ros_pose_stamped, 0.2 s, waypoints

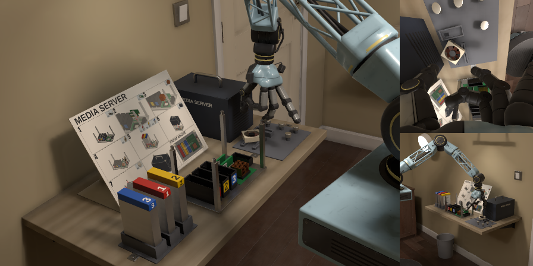R 705 -311 122, 3 9 -100, -100 9 -3, 73, tips 0 -76 176, 30 128 154, 0 20 178, -30 -25 119. Base. Camera -202 776 796, 66 -59 -46, -70 -71 -8
pose: {position: {x: 0.7050, y: -0.3111, z: 0.1219}, orientation: {x: -0.674, y: 0.737, z: 0.022, w: 0.043}}
gripper: {position: 0.0727}
thumb: {thumb_x: 0.0000, thumb_y: -0.0756, thumb_z: 0.1763}
index: {index_x: 0.0303, index_y: 0.1280, index_z: 0.1539}
middle: {middle_x: 0.0000, middle_y: 0.0204, middle_z: 0.1779}
ring: {ring_x: -0.0303, ring_y: -0.0250, ring_z: 0.1190}
base: {forward: 0.0000, left: 0.0000, turn_left: 0.000}

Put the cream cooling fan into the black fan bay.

pose: {position: {x: 0.7096, y: -0.3097, z: 0.1146}, orientation: {x: -0.582, y: 0.811, z: 0.032, w: 0.044}}
gripper: {position: 0.0728}
thumb: {thumb_x: 0.0000, thumb_y: -0.0759, thumb_z: 0.1762}
index: {index_x: 0.0303, index_y: 0.1281, index_z: 0.1538}
middle: {middle_x: 0.0000, middle_y: 0.0201, middle_z: 0.1778}
ring: {ring_x: -0.0303, ring_y: -0.0255, ring_z: 0.1196}
